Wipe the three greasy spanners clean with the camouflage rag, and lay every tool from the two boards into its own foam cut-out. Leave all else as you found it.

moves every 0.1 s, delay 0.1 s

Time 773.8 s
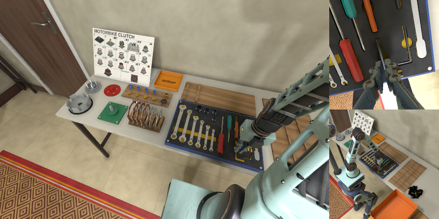C552 R583656316500600500596500471005e562507282

R500506501
R501507501
R501506501
R500505500
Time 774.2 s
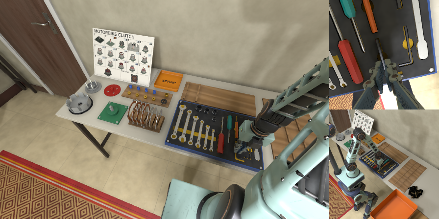C552 R584658316500600500596500471005e564509285

R500503500500500500510
R500502500500500500508
hold
hold
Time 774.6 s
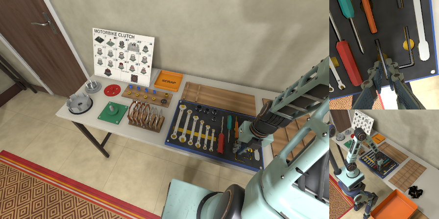C552 R584659316500600500596500470014e564509285

R499500500
R499494500
R499485500500500500540
R496472500500501500540
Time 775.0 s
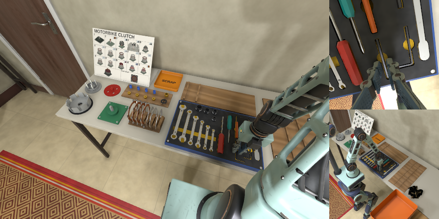C552 R583657316500600500596500470014e562508282

R491462502500503500540
R479459505500510500540
R466463508500516501540
R457467510500520501528
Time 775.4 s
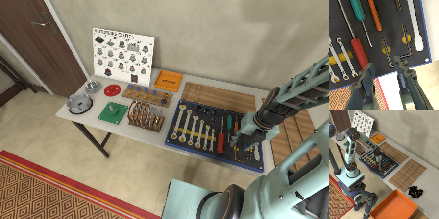C552 R577641318500600500592500461059e550501268

R454470510500523500500
R451471511500524500500
R451472511500523501500
R453473511500523502500
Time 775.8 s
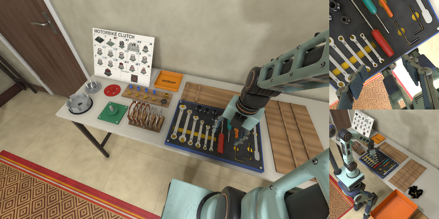C552 R557628322501600501574499432080e541499257

R453473511500523502500
R454473511499519501500
R460477510499514501500
R470483507500508501500
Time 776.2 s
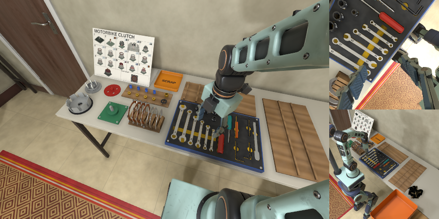C552 R537616326501600500550499414080e539499252

R482490504500503501500
R491495502
hold
hold
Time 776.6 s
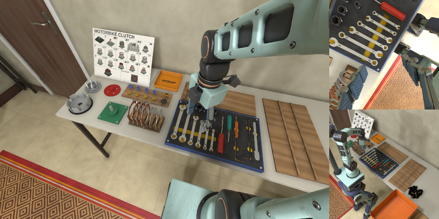C552 R530612328500600500546500411080e538499252

hold
hold
hold
hold
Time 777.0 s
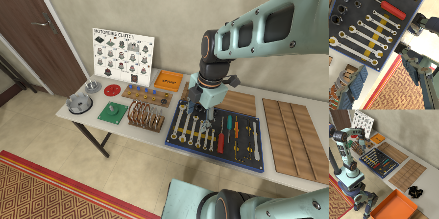C552 R530612328500600500546500411080e538499252

hold
hold
hold
hold
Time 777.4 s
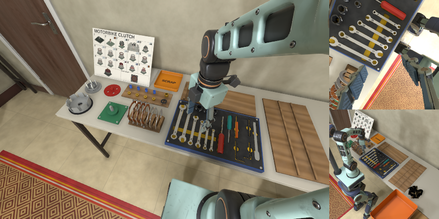C552 R530612328500600500546500411080e538499252

hold
hold
hold
hold
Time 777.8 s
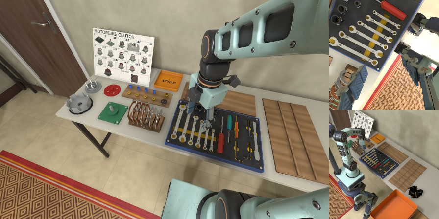C552 R530612328500600500546500411080e538499252

done
